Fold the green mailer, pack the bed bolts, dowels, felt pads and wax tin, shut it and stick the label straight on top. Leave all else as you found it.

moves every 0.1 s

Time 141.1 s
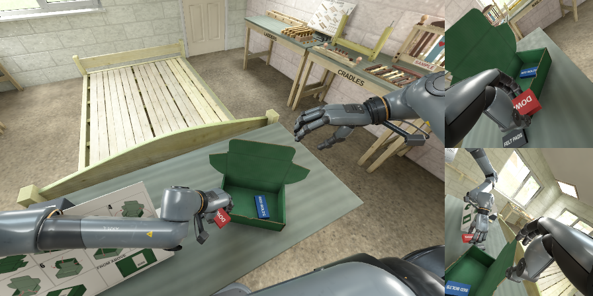C548 R555588335459591506410459515060t516508623i527585625m506585624r484585621e617575248 L491647309500600499424499435043t517484623i526425625m506425625r485425622e391574270 E485548

L517500519500519500500
L517500519500519500500
L516500519500519499500
L516501518500518499500
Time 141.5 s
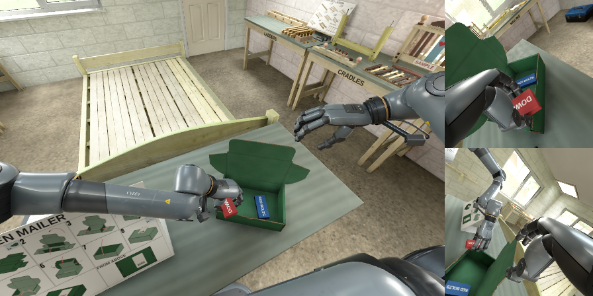C548 R555588335459591506410459515060t516508623i527585625m506585624r484585621e617575248 L499647319500600500407499463043t517484623i526425625m506425625r485425622e401562283 E485548

L514501516500516500500
L512501515500515501500
L511501517501514501500e534478515
L513504518501515500500e519514506
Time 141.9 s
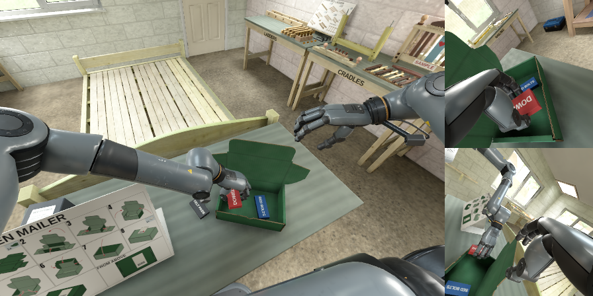C548 R555588335459591506410459515060t516508623i527585625m506585624r484585621e616575248 L505647327499600501401499486043t517484623i526425625m506425625r485425622e417548293 E485548

L514511516500516500500e515538502
L513524514499516500500e520546499
L510538512500513499500e525548496
L506549506500507499500
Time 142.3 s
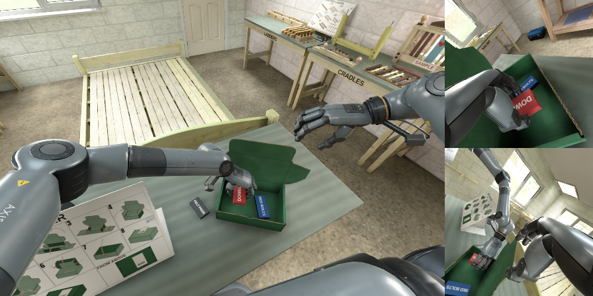C548 R555587335459591506410459515060t516508623i527585625m506585624r484585621e617575248 L511657333500600499400500508043t517484623i526425625m506425625r485425622e426566292 E485548

L502549502
L500537499
L499521500
L499509501
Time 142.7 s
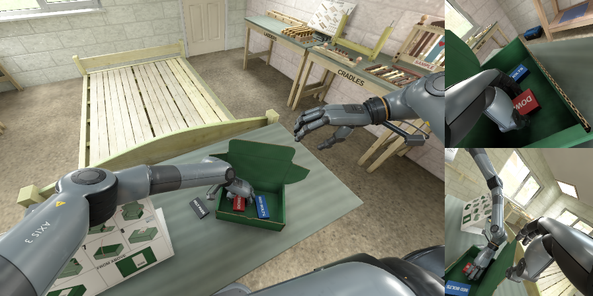C548 R555588335459591506410459515060t516508623i527585625m506585624r484585621e616575248 L511673333500600499400500510043t517484623i526425625m506425625r485425622e432579288 E485548

hold
hold
hold
L499500500t499497500
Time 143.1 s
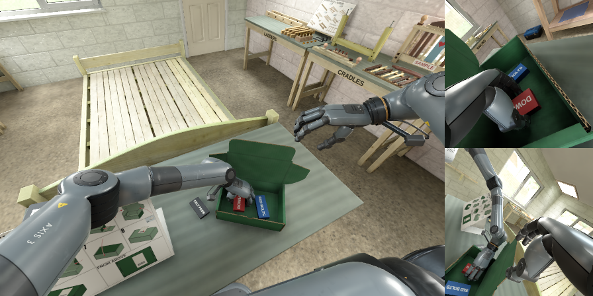C548 R555588335459591506410459515060t516508623i527585625m506585624r484585621e617575249 L511674333500600500400500510042t517484623i526426625m506425624r485426622e432580289 E485548

Lt500499500i500501500r500501500
L499499500t500501500i500499500m500499500r500499500
L499495500t500501500i500498500m500498500r500498500
L499479501t500502500i500497500m500497500r500497500e492482507
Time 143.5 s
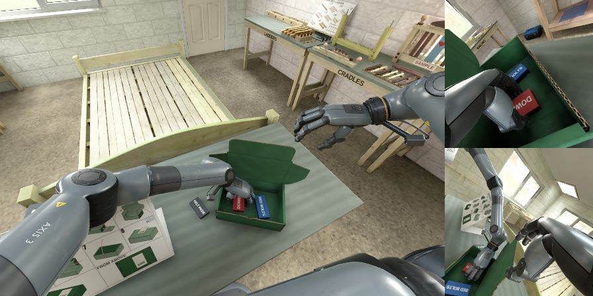C548 R555588335459591506410459515060t516508623i527585625m506585624r484585621e616575248 L511673333500600500400500510045t517485623i526424625m506424625r485424622e431579289 E485548

L499462501t500503500i500497500m500497500r500497500e486469511
L496453499501498501500t500506500i501492500m500493500r499492500
L490454498501495501500t500511500i501488500m500489500r499488500
L481465498502490501500t500509500i501489500m500490500r499489499
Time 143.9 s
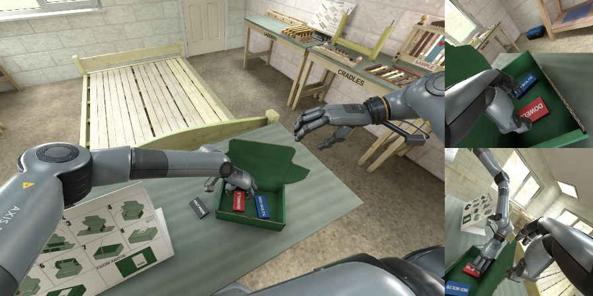C548 R555588335459591506410459515060t516508623i527585625m506585624r484585621e616575248 L509655333499600501400499506059t517492624i527416625m506416625r484416622e423563293 E485548

L473479497503486501500t500505500
L471490496504485501500m500497500
Re500500500 L472496495503486501500e482474495
Re500500500 L474499494502486501500e468503486
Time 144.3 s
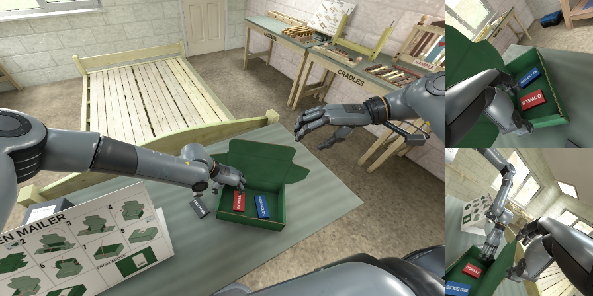C548 R555588335459591506410459515060t516508623i527585625m506585624r484585621e617575249 L497649332496600507401497485071t517497624i528410625m506410625r484410621e414547292 E485548

L472500495503485500500e456528477
L469500496505483501500e454534470
L467500497505483501500e460532468
L468500497505483501500e467528468
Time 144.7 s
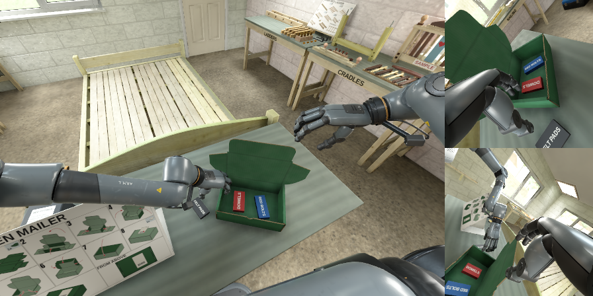C548 R555588335459591506410459515060t516508623i527585625m506585624r484585621e617575248 L485649330493599511408498462071t517497624i528410625m506410625r483409621e396559280 E485548

L469500498505483502500
L470503498504483502500
L472510497504485501500
L479511498503489501500
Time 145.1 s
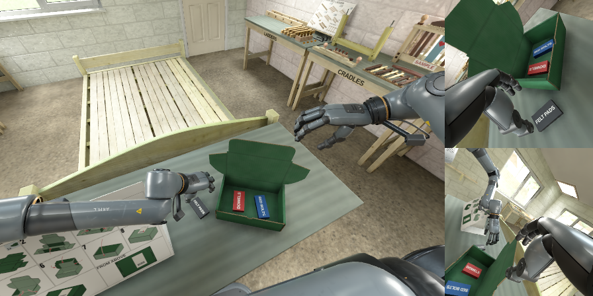C548 R555587335459591506410459515060t516508623i527585625m506585624r484585621e616575249 L472650329488598514418499442071t517497624i528410625m506410625r483409621e385569267 E485548

L489506499
L498501500501499500500
hold
hold
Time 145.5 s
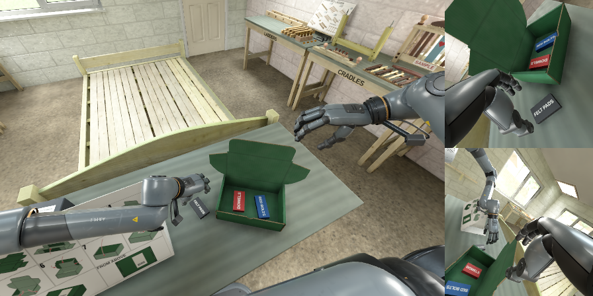C548 R555588335459591506410459515060t516508623i527585625m506585624r484585621e617575248 L468652329487598516423500437071t517497624i528410625m506410625r483409621e384571264 E485548

hold
L502512497t500496500i500503500m500504500r500504500
L504525495
L505531494i500503500
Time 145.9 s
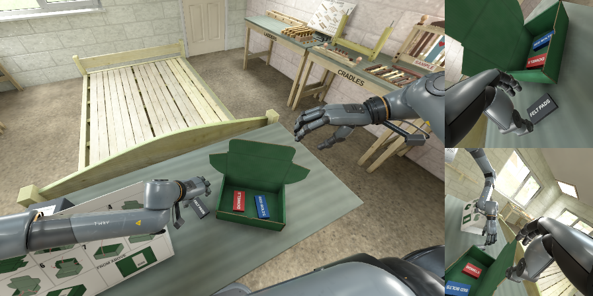C548 R555587335459591506410459515060t516508623i527585625m506585624r484585621e617575249 L469656328487598516423500437067t517495624i527411625m506412625r484412621e386576263 E485548

L504530496t500497500i500501500
L503530497t500496500i500501500m500501500
L502529498t500499500i500499500e510518497
L501523498t500501500i500501500
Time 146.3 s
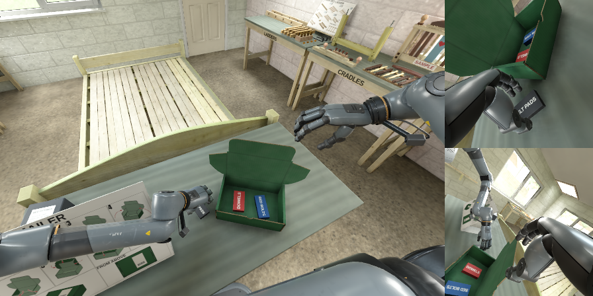C548 R555587335459591506410459515060t516508623i527585625m506585624r484585621e617575248 L471669326487598516423500437061t517491624i527413625m506414625r484413621e390585261 E485548

L500516499
L500508500
hold
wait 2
Lt500495500i500504500m500505500r500505500
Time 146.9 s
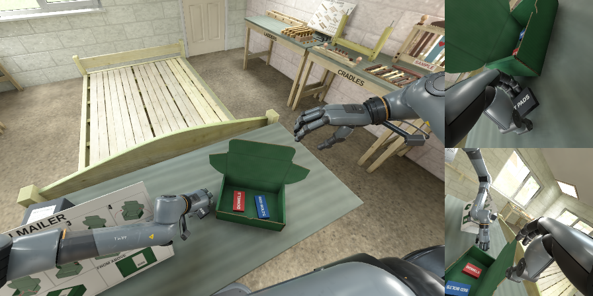C548 R555588335459591506410459515060t516508623i527585625m506585624r484585621e617575248 L471675326487598516423500437062t517492624i527414625m506414625r484413621e391587261 E485548

hold
Lt500495500i500504500m500505500r500505500
Lt500496500i500504500m500505500r500505500
Lt500496500i500504500m500505500r500505500
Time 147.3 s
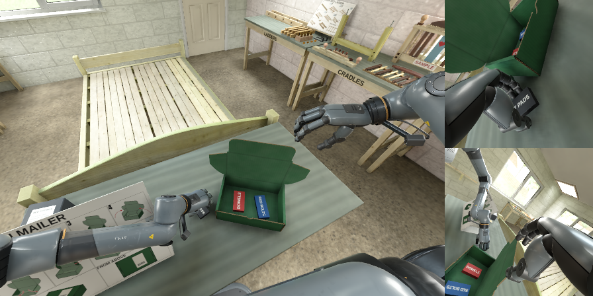C548 R555588335459591506410459515060t516508623i527585625m506585624r484585621e617575248 L471675326487598516423500437051t517487624i527419625m506420625r484419621e391587261 E485548

Lt500496500i500505500m500505500r500505500
Lt500496500i500505500m500505500r500505500
Lt500496500i499506500m500505500r500505500
Lt500501500i499506500m500501500r500505500
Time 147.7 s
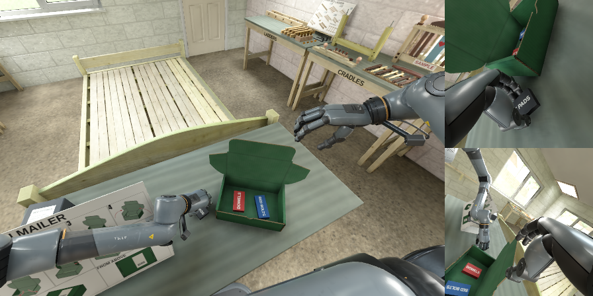C548 R555588335459591506410459515060t516508623i527585625m506585624r484585621e617575248 L471675326487598516423500437042t517483624i526424625m506425625r485426621e391587261 E485548

Lt500499500i500502500m500501500r501506500
Lt500495499i500502499m500501499
Li500501499r500502500
Lt500494499i500502499m500502499r500501500
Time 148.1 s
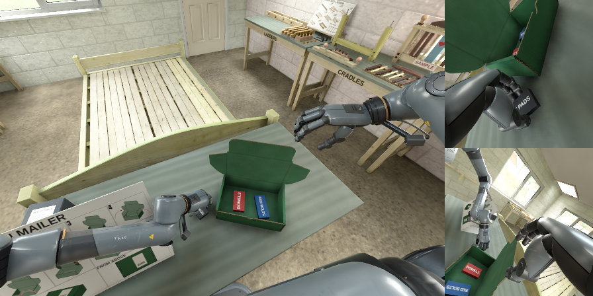C548 R555588335459591506410459515060t516508623i527585625m506585624r484585621e617575248 L471675326487598516423500437042t517483623i526425625m506426625r485431621e391587261 E485548

hold
Lt500496500i500503500
hold
hold
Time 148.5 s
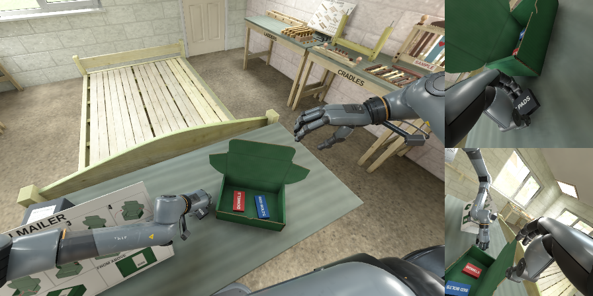C548 R555588335459591506410459515060t516508623i527585625m506585624r484585621e617575248 L471675326487598516423500437042t517484623i526426625m506426624r485431621e391587261 E485548

L500492500
L500484500
L499475500
L500468500
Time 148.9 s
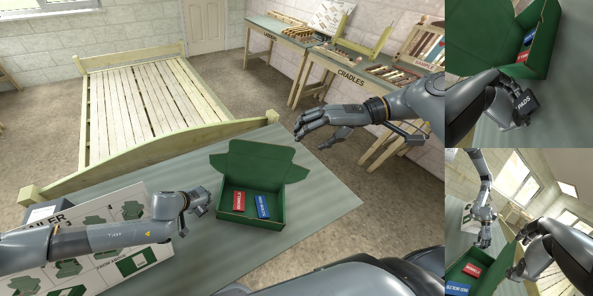C548 R555588335459591506410459515060t516508623i527585625m506585624r484585621e617575248 L471667326487598516423500437042t517484624i526426625m506426624r485432621e389584261 E485548

L502459500
L507454500500501500500e492468512
L520460500500506500500e502472520
L535471500499510501500
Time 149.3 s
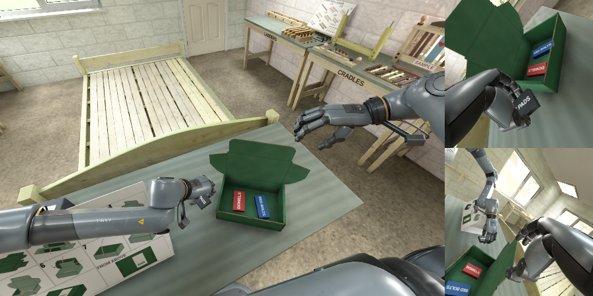C548 R555587335459591506410459515060t516508623i527585625m506585624r484585621e617575249 L477649326488598517419500441042t517484624i526426625m506426624r485432621e386572267 E485548

L546485500499513501500
L550495500500514500500
L551499500500514499500
L551499500500514499500
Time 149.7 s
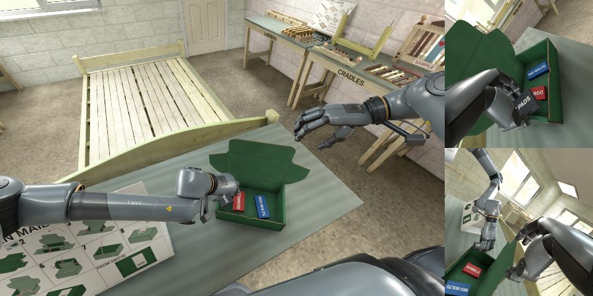C548 R555587335459591506410459515060t516508623i527585625m506585624r484585621e616575248 L495647326490598518410499456042t517484624i526426625m506426624r485432621e398570279 E485548

L551499500500515500500
L551500499500515500500e543491525
L551500499501514499500e545490522
L551502500501514499500t501495500m500502500e547492518
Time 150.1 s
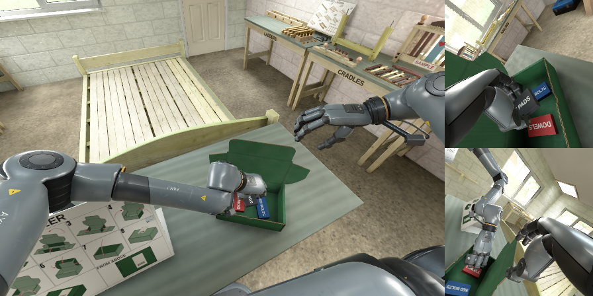C548 R555588335459591506410459515060t516508623i527585625m506585624r484585621e617575248 L518647327495598520403499477042t517484624i526426625m506426624r485432621e417567290 E485548

L544514500500512500500
L536527499500510500500
L522539499500506499500
L509545500
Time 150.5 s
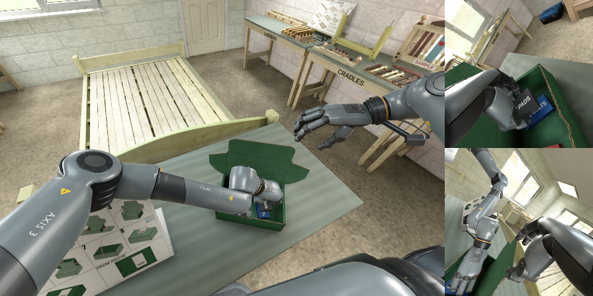C548 R555588335459591506410459515060t516508623i527585625m506585624r484585621e616575248 L534660327497598520400499492041t517484624i526426625m506426625r486432621e435570292 E485548

L500537500
L498523499
L499510499
hold
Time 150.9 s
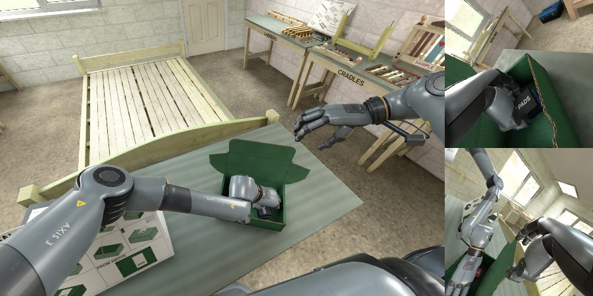C548 R555587335459591506410459515060t516508623i527585625m506585624r484585621e617575248 L534669327498598520400500492041t517484624i526426625m506426625r486432621e438578290 E485548

hold
L499500500
L499500500500501500500t501496500i500502500m500501500
Lt500499500i500501500
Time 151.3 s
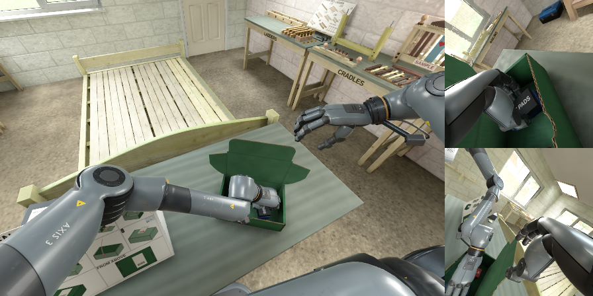C548 R555588335459591506410459515060t516508623i527585625m506585624r484585621e617575248 L534669327498598520400500493042t517484624i526425625m506426625r486432621e438578290 E485548

L500498500t500501500i500499500m500499500r500499500
Lt500501500i500499500r500498500
L500494500t500502500i500498500m500498500r500497500
L499476500t500503500i500497500m500497500r500497500
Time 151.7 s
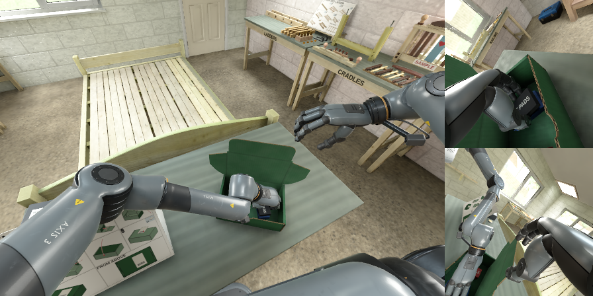C548 R555588335459591506410459515060t516508623i527585625m506585624r484585621e616575248 L534668327498598520400500493044t517485624i526424625m506425625r485430621e438577290 E485548

L498457501t500505500i501494500m500493500r499493500
L494449501500499500500t500509500i501489500m500489500r499484500
L488449500499498500500t500513500i501486500m500486500r498482500e480462509
L477455501498497500500t500512500i501488500m500487500r499484500
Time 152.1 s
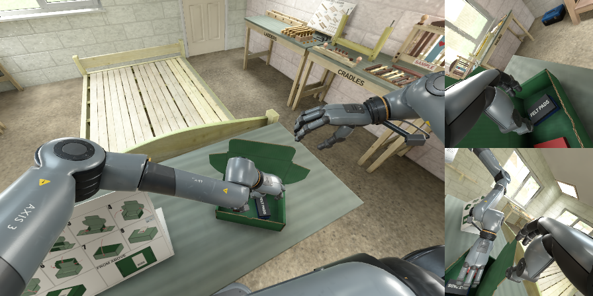C548 R555587335459591506410459515060t516508623i527585625m506585624r484585621e616575249 L531645327498598520400500491070t517497624i527410625m506410625r484412621e430564294 E485548

L466462502498496500500t500507499r499490500
L457469502497495500500
L453473502497494499500
L451476502497493499500
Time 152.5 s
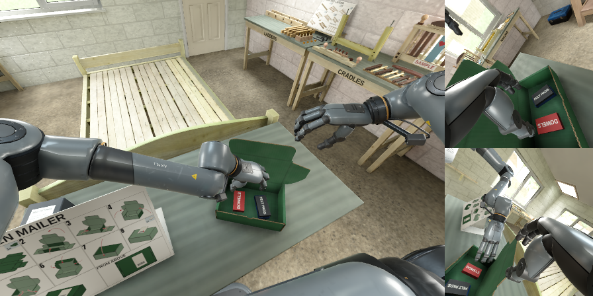C548 R555587335459591506410459515060t516508623i527585625m506585624r484585621e617575248 L512631327498599517402501483080t517501623i528406625m506405625r483405621e413551291 E485548

L451478502497494500500
L451478503497494500500
L451478504496494500500e470465478
L451480506496493500500e474465477
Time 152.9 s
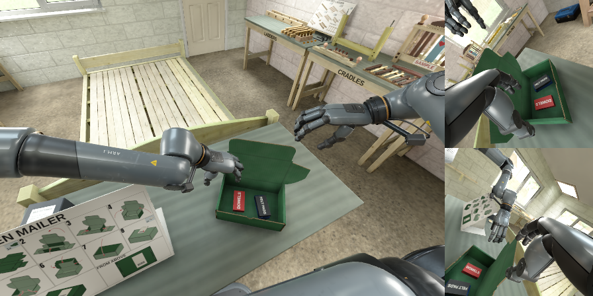C548 R555587335459591506410459515060t516508623i527585625m506585624r484585621e617575249 L491622328498599512403501474080t517501623i528406625m506405625r483405621e398539282 E485548

L450481510497493500500
L450485515497493500500
L452487519497494499500
L452490524497494500500
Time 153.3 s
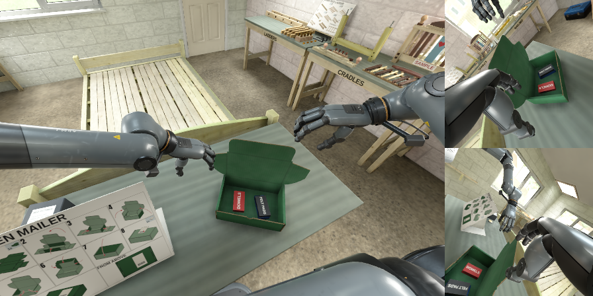C548 R555588335459591506410459515060t516508623i527585625m506585624r484585621e617575249 L473616333498600509406501465080t517502623i528406625m506405625r483405621e389529272 E485548

L453492527497494500500
L454493527497493500500
L453492527497493500500
L453492526497494500500
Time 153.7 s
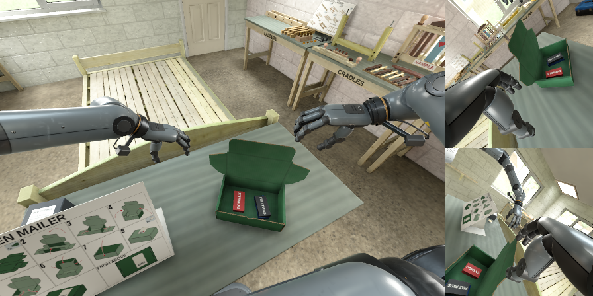C548 R555588335459591506410459515060t516508623i527585625m506585624r484585621e617575248 L450612346499600504410500456080t517502623i528406625m506405625r483405621e383532267 E485548

L452494525497494499500
L451498520497494499500e495506494
L449502513498495500500
L449507503499497500500
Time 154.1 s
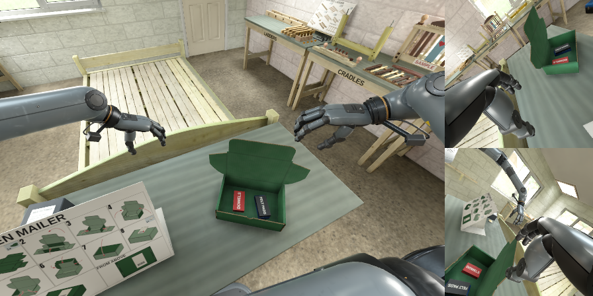C548 R555588335459591506410459515060t516508623i527585625m506585624r484585621e616575248 L429611353500600500414500449080t517502623i528406625m506405625r483405621e380535264 E485548

L450512494499498500500
L451516487e489507483
L453519482
L454520481
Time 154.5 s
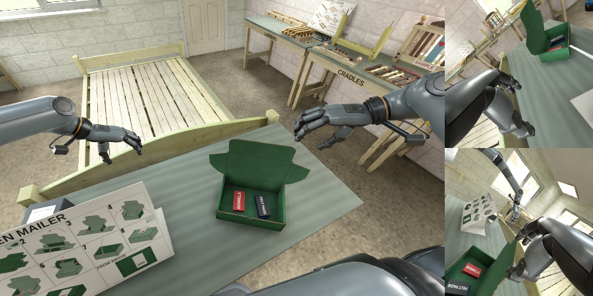C548 R555587335459591506410459515060t516508623i527585625m506585624r484585621e617575249 L408618347500600500415500448080t517502623i528406625m506405625r483405621e376539256 E485548

L454520481
L454520481e493507485
L454520481e495505489
L454519482e496508490
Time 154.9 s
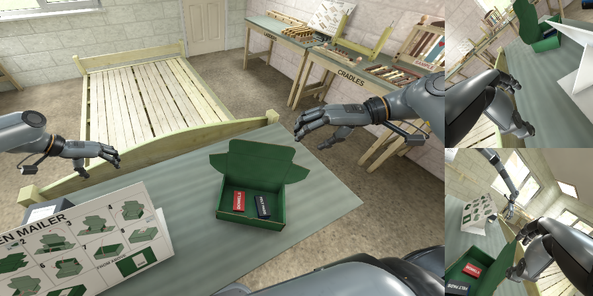C548 R555588335459591506410459515060t516508623i527585625m506585624r484585621e617575249 L388627338500600500415500448080t517502623i528406625m506405625r483405621e372543250 E485548

L453520481
L454520481
L455521481
L458526483
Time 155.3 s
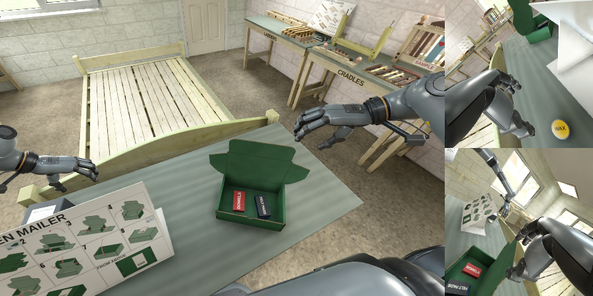C548 R555588335459591506410459515060t516508623i527585625m506585624r484585621e617575249 L368636330500600500415500448080t517502623i528406625m506405625r483405621e371549246 E485548

L464533485e504520508
L477542490e507526514
L490545496e510529516
L498531498
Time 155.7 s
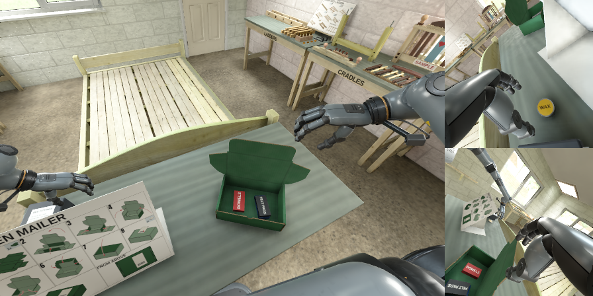C548 R555587335459591506410459515060t516508623i527585625m506585624r484585621e617575248 L360653326501600500414500448080t517502623i528406625m506405625r483405621e374560251 E485548

L500510500
L500500500
hold
L501501499t500497501i500501500m500502500r500502500
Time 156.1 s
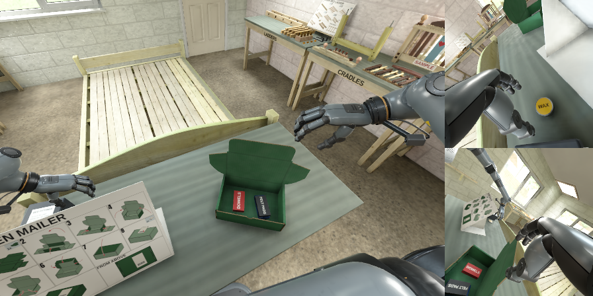C548 R555587335459591506410459515060t516508623i527585625m506585624r484585621e617575249 L360654327500600500414500448080t517501623i528406625m506405625r483405621e374562252 E485548

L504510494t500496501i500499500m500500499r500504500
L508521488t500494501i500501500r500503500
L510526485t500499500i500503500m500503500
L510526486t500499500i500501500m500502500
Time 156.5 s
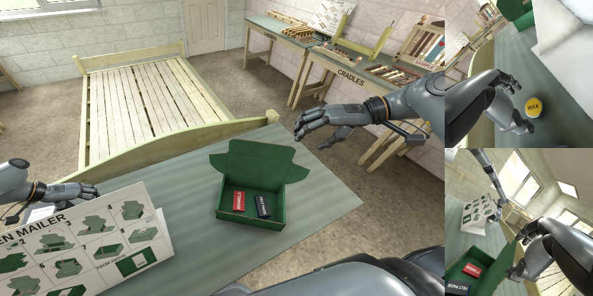C548 R555587335459591506410459515060t516508623i527585625m506585624r484585621e617575249 L363663322500600500415500448074t517497624i528408625m506407624r483408621e374564250 E485548

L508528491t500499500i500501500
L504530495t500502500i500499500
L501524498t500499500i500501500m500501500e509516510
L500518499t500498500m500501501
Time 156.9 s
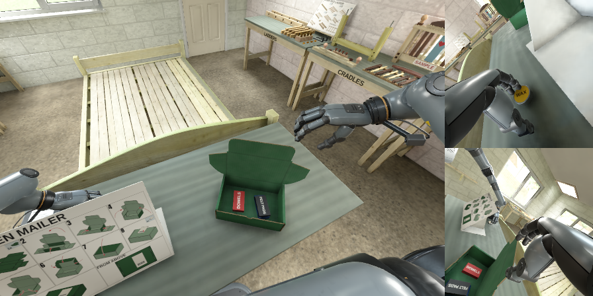C548 R555587335459591506410459515060t516508623i527585625m506585624r484585621e616575249 L364671321501600501415501448074t517498624i528406625m506408623r483408621e376570251 E485548

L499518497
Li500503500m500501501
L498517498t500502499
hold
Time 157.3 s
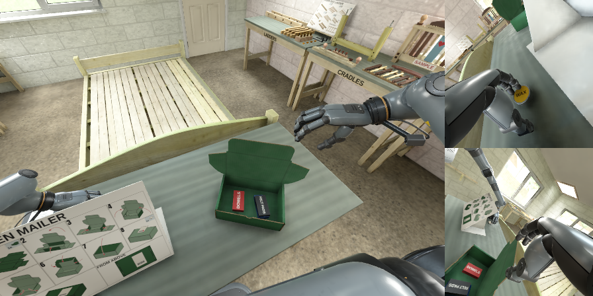C548 R555587335459591506410459515060t516508623i527585625m506585624r484585621e616575249 L364671322503600503415505448073t517496624i528405624m506409623r483408621e376572253 E485548

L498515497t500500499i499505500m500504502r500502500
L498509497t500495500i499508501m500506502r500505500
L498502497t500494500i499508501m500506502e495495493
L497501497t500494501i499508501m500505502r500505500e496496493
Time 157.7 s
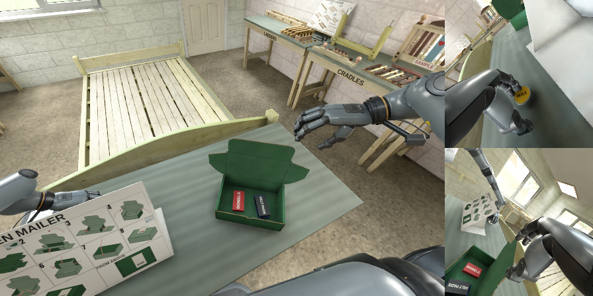C548 R555587335459591506410459515060t516508623i527585625m506585624r484585621e616575248 L365670320502600501415503448064t517492623i527411625m506413624r484413621e376571250 E485548

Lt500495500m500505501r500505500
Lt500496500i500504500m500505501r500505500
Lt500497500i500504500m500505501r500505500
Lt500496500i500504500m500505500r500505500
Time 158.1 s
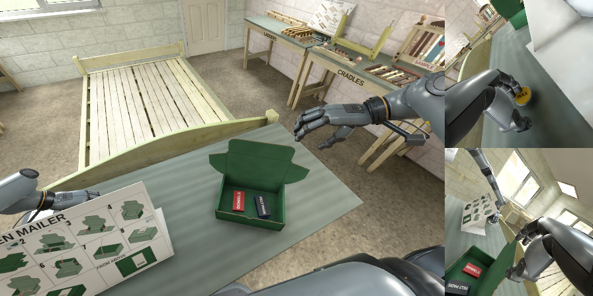C548 R555587335459591506410459515060t516508623i527585625m506585624r484585621e616575249 L365670321501600501415501448055t517488624i527416625m506417624r484419621e375571250 E485548

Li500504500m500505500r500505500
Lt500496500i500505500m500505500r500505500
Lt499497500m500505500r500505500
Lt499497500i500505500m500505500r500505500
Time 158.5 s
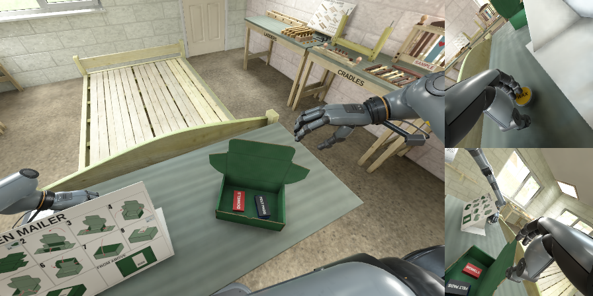C548 R555587335459591506410459515060t516508623i527585625m506585624r484585621e616575249 L365670321501600501415501448046t517483624i527419625m506424624r485425621e375570250 E485548

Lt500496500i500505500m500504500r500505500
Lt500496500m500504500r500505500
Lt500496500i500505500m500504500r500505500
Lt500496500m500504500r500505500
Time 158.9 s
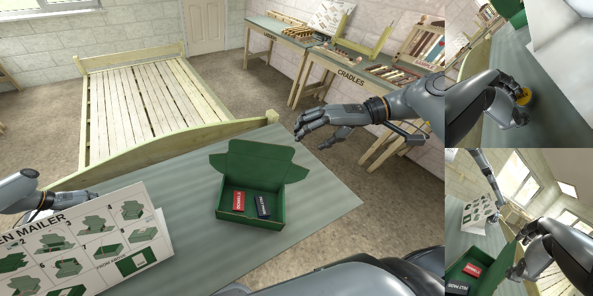C548 R555588335459591506410459515060t516508623i527585625m506585624r484585621e616575249 L365670320501600500415501448038t517479624i527420625m506429624r485431621e375570250 E485548

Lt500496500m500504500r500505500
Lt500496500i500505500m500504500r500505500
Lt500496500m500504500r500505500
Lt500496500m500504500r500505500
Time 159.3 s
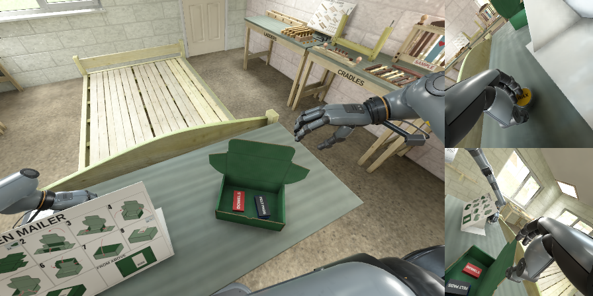C548 R555588335459591506410459515060t516508623i527585625m506585624r484585621e616575249 L365670320501600500415501448030t517474624i526422625m506434624r486438621e375570250 E485548

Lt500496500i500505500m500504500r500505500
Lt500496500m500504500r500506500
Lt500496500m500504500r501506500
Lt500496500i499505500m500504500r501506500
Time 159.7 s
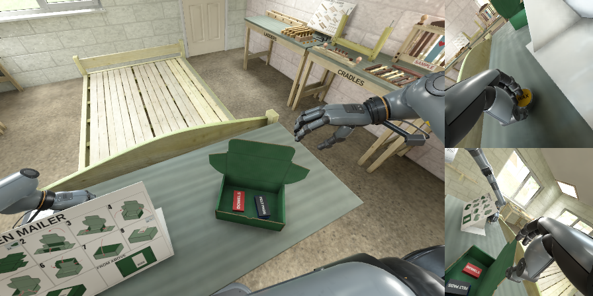C548 R555588335459591506410459515060t516508623i527585625m506585624r484585621e616575249 L365670321501600500415501448022t517469624i526424625m506439624r487445621e375570250 E485548

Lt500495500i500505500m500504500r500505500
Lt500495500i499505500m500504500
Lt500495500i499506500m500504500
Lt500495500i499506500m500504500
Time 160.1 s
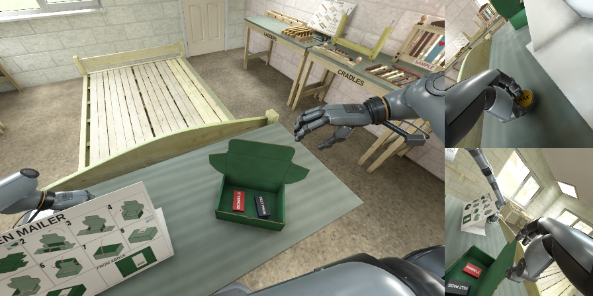C548 R555588335459591506410459515060t516508623i527585625m506585624r484585621e616575249 L365670321501600500415501448011t517464624i526428625m506444624r487449621e375570250 E485548

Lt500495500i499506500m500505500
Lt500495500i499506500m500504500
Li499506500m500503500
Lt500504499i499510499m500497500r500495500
